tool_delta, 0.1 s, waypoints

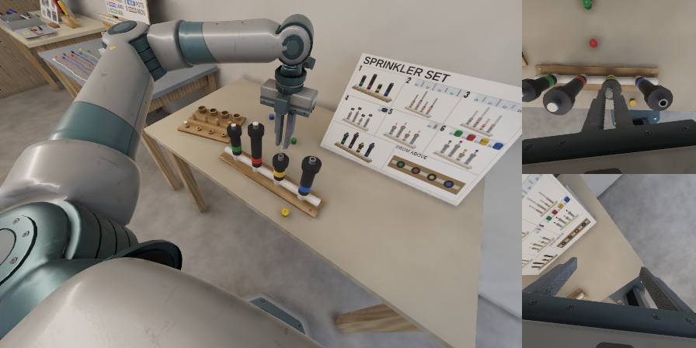R 566 154 240, 0 100 0, 9 0 -100, 128. L 64 380 441, 0 100 1, 88 1 -47, 16. Base. Camera 572, 0 77 64, 100 0 0

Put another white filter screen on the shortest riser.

R499500500500500499500 L495505500499499501497 B500499500
